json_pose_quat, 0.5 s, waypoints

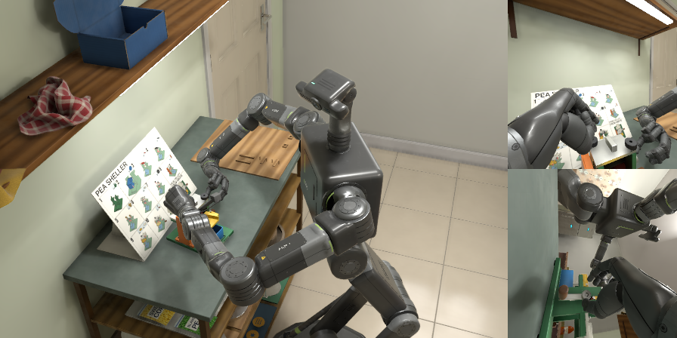R 355 -318 89, 47 83 -28, -72 55 42, 34, tips 14 23 124, 23 71 125, 6 71 125, -10 41 65, -22 39 58. L 447 -192 227, -14 -81 -57, -63 52 -58, 0, tips 21 -44 80, 18 -47 124, 6 -44 74, -10 -40 66, -22 -39 59. Base. Camera 406 1268 1382, -11 -80 -59, -99 16 -3
{"right": {"position": [0.355, -0.318, 0.089], "rotation": [0.436, -0.237, 0.765, 0.411], "gripper": 0.034, "thumb": [0.014, 0.023, 0.124], "index": [0.023, 0.071, 0.125], "middle": [0.006, 0.071, 0.125], "ring": [-0.010, 0.041, 0.065], "little": [-0.022, 0.039, 0.058]}, "left": {"position": [0.447, -0.192, 0.227], "rotation": [0.214, 0.269, -0.845, 0.409], "gripper": 0.000, "thumb": [0.021, -0.044, 0.080], "index": [0.018, -0.047, 0.124], "middle": [0.006, -0.044, 0.074], "ring": [-0.010, -0.040, 0.066], "little": [-0.022, -0.039, 0.059]}, "base": [0.000, 0.000, 0.000]}

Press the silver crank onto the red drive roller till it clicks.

{"right": {"position": [0.325, -0.326, 0.133], "rotation": [0.435, -0.236, 0.765, 0.412], "thumb": [0.015, 0.022, 0.124], "index": [0.023, 0.072, 0.125], "ring": [-0.010, 0.040, 0.066], "little": [-0.022, 0.039, 0.059]}, "left": {"position": [0.446, -0.192, 0.227], "rotation": [0.213, 0.268, -0.845, 0.410], "index": [0.017, -0.047, 0.124], "ring": [-0.010, -0.040, 0.067]}}
